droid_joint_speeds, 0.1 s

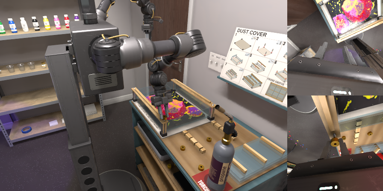R joints 92 -3 -127 120 -74 -7 -62, 352 -150 992, 1 -34 -94, 100 5 0, 26. L joints 142 38 -130 119 -68 33 -54, 451 301 1304, 0 0 -100, -60 -80 0, 50. Torso joints 915. Base. Camera -41 -902 1588, 30 82 -48, 93 -36 -3

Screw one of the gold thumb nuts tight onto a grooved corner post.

[-0.05, -0.02, -0.02, -0.07, 0.01, -0.03, -0.03, 0.84, 0.00, -0.01, 0.00, 0.00, 0.00, 0.00, 0.01, 0.55, 0.000, 0.000, 0.000, 0.00]
